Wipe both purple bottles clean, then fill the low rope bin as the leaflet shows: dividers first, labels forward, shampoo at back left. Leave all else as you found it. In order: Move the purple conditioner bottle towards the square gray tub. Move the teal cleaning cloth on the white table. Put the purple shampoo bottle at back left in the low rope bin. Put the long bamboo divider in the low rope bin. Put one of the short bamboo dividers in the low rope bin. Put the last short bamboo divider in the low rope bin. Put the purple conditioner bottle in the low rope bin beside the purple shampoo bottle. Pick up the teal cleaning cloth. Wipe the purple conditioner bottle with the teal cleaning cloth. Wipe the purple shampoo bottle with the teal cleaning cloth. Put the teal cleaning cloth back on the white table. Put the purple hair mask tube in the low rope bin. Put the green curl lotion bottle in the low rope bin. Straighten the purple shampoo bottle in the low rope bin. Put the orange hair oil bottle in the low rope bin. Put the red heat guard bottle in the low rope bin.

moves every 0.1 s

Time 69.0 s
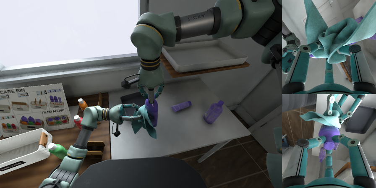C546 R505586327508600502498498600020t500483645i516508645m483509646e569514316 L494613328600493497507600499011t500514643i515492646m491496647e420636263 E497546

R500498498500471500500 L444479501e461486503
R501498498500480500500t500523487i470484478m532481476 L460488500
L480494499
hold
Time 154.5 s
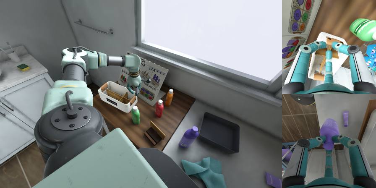C546 R631561238500600500596500529020t500482646i515508645m483509646e614515170 L487643390501600500524500403018t500517647i515492647m485491646e428563356 E549546

L544499455500547500500
L540500450500545500500
L536501446500542500500
L533503443500538500500
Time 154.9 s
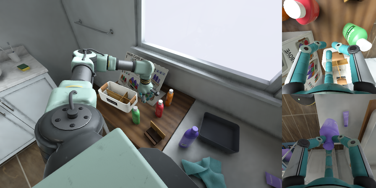C546 R631561238500600500596500529020t500482646i515508645m483509646e615515170 L503643373500600500468500405018t500517647i515492647m485491646e436566359 E549546

L529506441500534500500
L525509439500530500500
L522511438500527500500
L520512437499525500500
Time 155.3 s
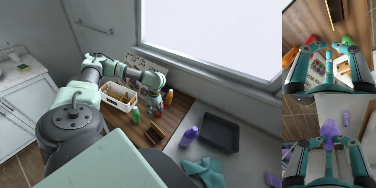C546 R631561238500600500596500529020t500482646i515508645m483509646e615515170 L513646352500600501434500425018t500517647i515492647m485491646e445570360 E549546

L515509448499520500500
L508504469
L502501488
hold
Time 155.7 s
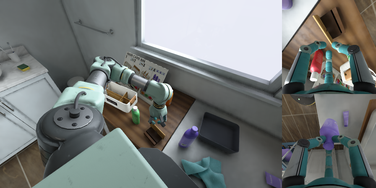C546 R631561238500600500596500529020t500482646i515508645m483509646e614515170 L517649339500600500422500438018t500517647i515492647m485491646e452574361 E549546

hold
hold
hold
hold
L499499500
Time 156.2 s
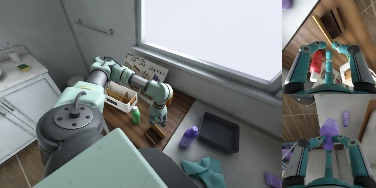C546 R631561238500600500596500529020t500482646i515508645m483509646e614515170 L517649339500600500422500438018t500517647i515492647m485491646e452574361 E549546

hold
hold
L498512502t500503500i503498500m498499501
L497526503
L497533503500499499500m498499500
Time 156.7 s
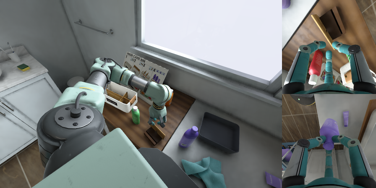C546 R631561238500600500596500529020t500482646i515508645m483509646e615515170 L517653340500600500422500438022t500519647i516491647m484491647e452576360 E549546

L498530501
L499519500
L499509499
hold
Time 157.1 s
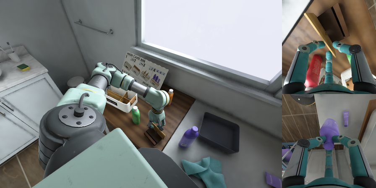C546 R631561238500600500596500529020t500482646i515508645m483509646e615515170 L516661340500600500422500437024t500520647i517490647m483490646e452581359 E549546

hold
hold
Lt500494500i495503500m504502500
hold
Lt500494500i495503500m504502500
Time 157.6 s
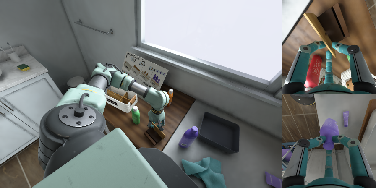C546 R631561238500600500596500529020t500482646i515508645m483509646e615515170 L516662340501600500422500437017t500515647i514492647m485492647e451581359 E549546

Lt500494500i495503500m504503500
Lt500494500i495503500m504503500
Lt500494499i494503499m504503500
Lt500499499i499501499m505503500
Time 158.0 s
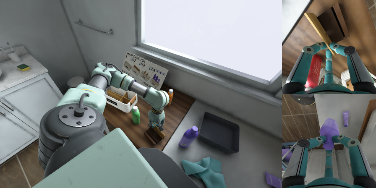C546 R631561238500600500596500529020t500482646i515508645m483509646e614515170 L516662340501600500422500437007t500511648i510494648m489493647e451581359 E549546

Lt500500499m506503499
Lm506504499
Lt500492497i493505496m506505496
Lt500482491i481512488m516511488
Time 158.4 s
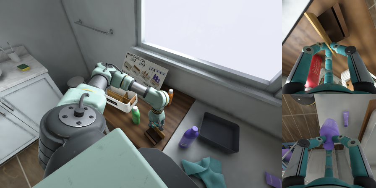C546 R631561238500600500596500529020t500482646i515508645m483509646e614515170 L516662340501600500422500437004t500512647i509494646m494495647e451581359 E549546

Lt500474483i472517477m525517477
L500494499t500473481i471518474m529518472
L500486499501500501500t500474482m528518473
L500474500
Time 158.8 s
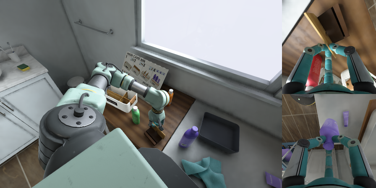C546 R631561238500600500596500529020t500482646i515508645m483509646e615515170 L517660340500600500422500437000t500509646i505495645m495495646e452580359 E549546

L500462501
L502453507
L504449515
L506448523
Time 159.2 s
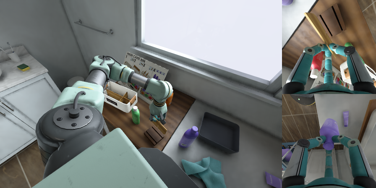C546 R631561238500600500596500529020t500482646i515508645m483509646e614515170 L517645342500600501422500437000t500509646i505495645m495495646e451572361 E549546

L507447527
L508447529
L508447529
L507447529
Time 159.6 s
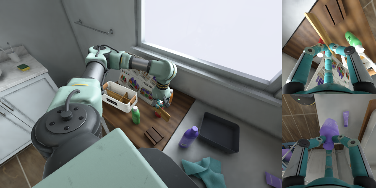C546 R631561238500600500596500529020t500482646i515508645m483509646e614515170 L520627353500600501422500437000t500509646i505495645m495495646e451562363 E549546

L507446529
L506456523
L504474513
L501490504
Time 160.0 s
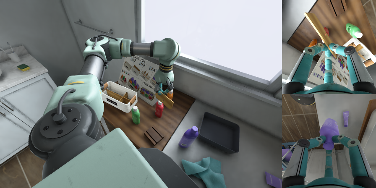C546 R631561238500600500596500529020t500482646i515508645m483509646e614515170 L523611361500600500422500437000t500509646i505495645m495495646e452554363 E549546

hold
hold
hold
B500501500
B500502501
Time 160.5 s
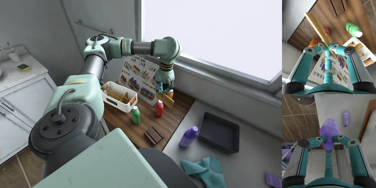C546 R631561238500600500596500529020t500482646i515508645m483509646e614515170 L523611362500600501422500437000t500509646i505495645m495495646e452553363 E549546

B500504502
B499506502
B499507502
B499508503
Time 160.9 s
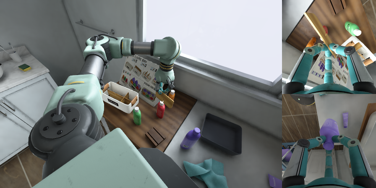C546 R631561238500600500596500529020t500482646i515508645m483509646e615515170 L523611361500600501422500437000t500509646i505495645m495495646e453553363 E549546

B499509504
B499510504
B499510504
B499510504
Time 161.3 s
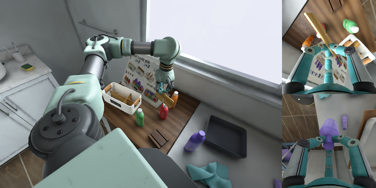C546 R631561238500600500596500529020t500482646i515508645m483509646e615515169 L523611362500600501422500437000t500509646i505495645m495495646e453553363 E549546

B499510504
B499510504
B500509504
B500508503
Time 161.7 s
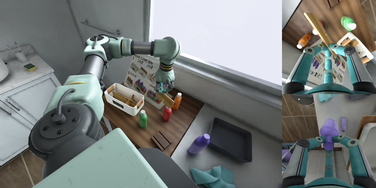C546 R631560238500600500596500529020t500482646i515508645m483509646e615515169 L523611361500600500422500437000t500509646i505495645m495495646e453553363 E549546

B499507503
B499506502
B500504502
hold
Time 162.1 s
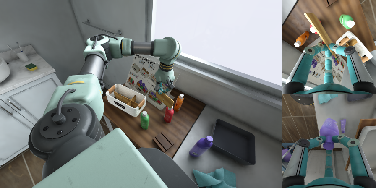C546 R631560238500600500596500529020t500482646i515508645m483509646e615515170 L523611361500600500422500437000t500509646i505495645m495495646e453553363 E549546

B500501500
B500501500
B500502501
B499504502
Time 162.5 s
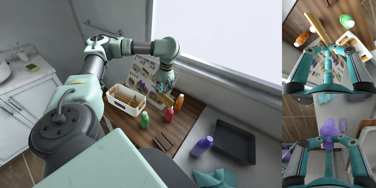C546 R631561238500600500596500529020t500482646i515508645m483509646e614515170 L523611362500600501422500437000t500509646i505495645m495495646e452553363 E549546

B499506502
B499507503
B499508503
B499509504
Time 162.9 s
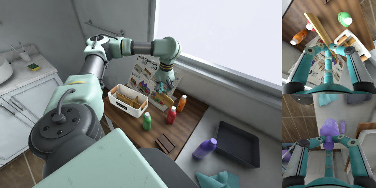C546 R631561238500600500596500529020t500482646i515508645m483509646e615515170 L523611362500600501422500437000t500509646i505495645m495495646e453553363 E549546

B500510504
B499510504
B499510504
B499510504
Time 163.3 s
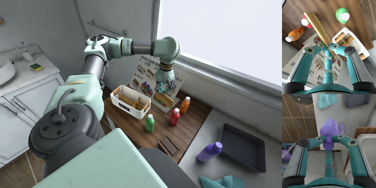C546 R631561238500600500596500529020t500482646i515508645m483509646e615515169 L523611361500600500422500437000t500509646i505495645m495495646e453553363 E549546

B499510504
B499509503
B500508503
B500507503
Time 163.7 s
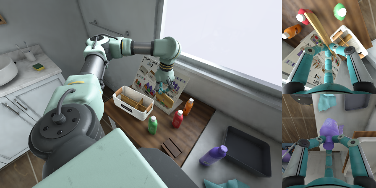C546 R631560238500600500596500529020t500482646i515508645m483509646e615515169 L523611362500600501422500437000t500509646i505495645m495495646e453553363 E549546

B499506502
B499504501
hold
B500501501
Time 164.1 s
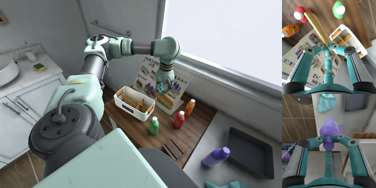C546 R631560238500600500596500529020t500482646i515508645m483509646e615515170 L523611361500600500422500437000t500509646i505495645m495495646e453553363 E549546

B500501501
Ri469487477 B500503501
B500504502
B500506502
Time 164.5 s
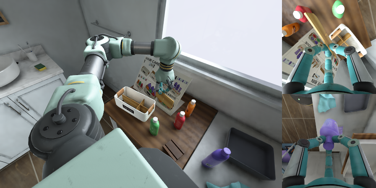C546 R631561238500600500596500529020t500482646i515508645m483509646e614515170 L523611362500600501422500437000t500509646i505495645m495495646e452553363 E549546

B499507503
B499508503
B499509504
B499510504
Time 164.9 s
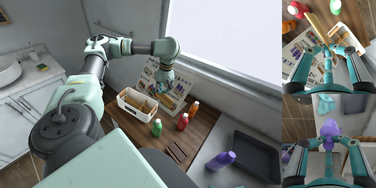C546 R631561238500600500596500529020t500483646i515508645m483509646e615515169 L523611361500600501422500437000t500509646i505495645m495495646e453553363 E549546

B499510504
B499510504
B499510504
B499510504
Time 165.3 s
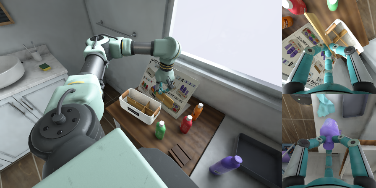C546 R631561238500600500596500529020t500483646i515508645m483509646e615515169 L523611362500600500422500437000t500509646i505495645m495495646e453553363 E549546

B499509504
B500508503
B500507502
B499505502
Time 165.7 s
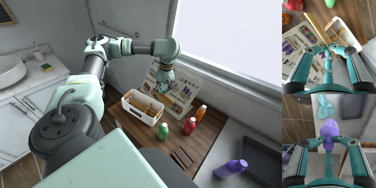C546 R631561238500600500596500529020t500483646i515508645m483509646e615515170 L523611361500600500422500437000t500509646i505495645m495495646e453553363 E549546

B499504502
hold
hold
B500501500
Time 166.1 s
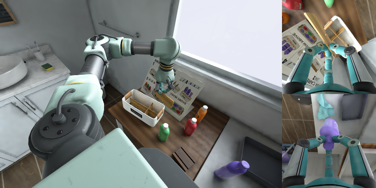C546 R631561238500600500596500529020t500483646i515508645m483509646e615515170 L523611361500600500422500437000t500509646i505495645m495495646e453553363 E549546

B500503501
B500505502
B499506503
B499507503
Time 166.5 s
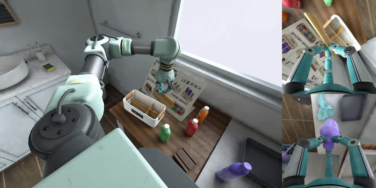C546 R631561238500600500596500529020t500483646i515508645m483509646e614515170 L523611361499600501422500437000t500509646i505495645m495495646e452553363 E549546

B499508503
B499510503
B499510504
B500510504
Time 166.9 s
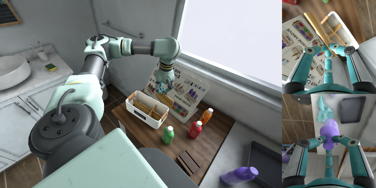C546 R631561238500600500596500529020t500483646i515508645m483509646e615515169 L523611362500600501422500437000t500509646i505495645m495495646e453553363 E549546

B499510504
B499510504
Ri469485478m534480473 B499510504
B499509504
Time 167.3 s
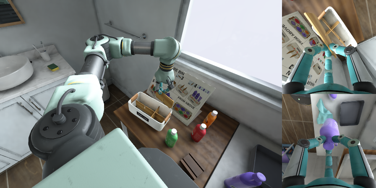C546 R631561238500600500596500529020t500482646i515508645m483509646e615515169 L523611361500600500422500437000t500509646i505495645m495495646e453553363 E549546

B499507503
B500506502
B500505502
B500503502
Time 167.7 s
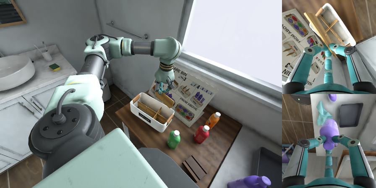C546 R631561238500600500596500529020t500482646i515508645m483509646e615515170 L523611362500600500422500437000t500509646i505495645m495495646e453553363 E549546

hold
B500501500
L499498498 B499503501
B499505502
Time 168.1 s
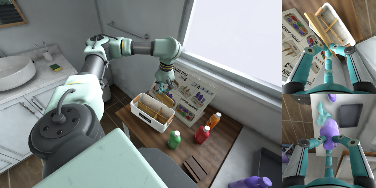C546 R631561238500600500596500529020t500482646i515508645m483509646e614515170 L523611362499600501422500437000t500509646i505495645m495495646e452553363 E549546

B499507502
B500508503
B500509504
B499510504
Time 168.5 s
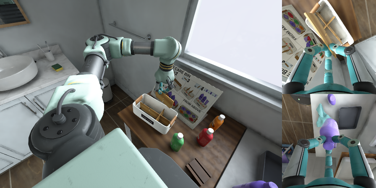C546 R631561238500600500596500529020t500482646i515508645m483509646e615515169 L523611362500600501422500437000t500509646i505495645m495495646e453553363 E549546

B499510504
Rm535481473 B499508503
B499506503
B499505502
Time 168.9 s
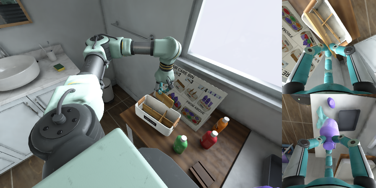C546 R631560238500600500596500529020t500482646i515508645m483509646e615515169 L523611361500600500422500437000t500509646i505495645m495495646e453553363 E549546

hold
B500504501
B501510504
B502521509
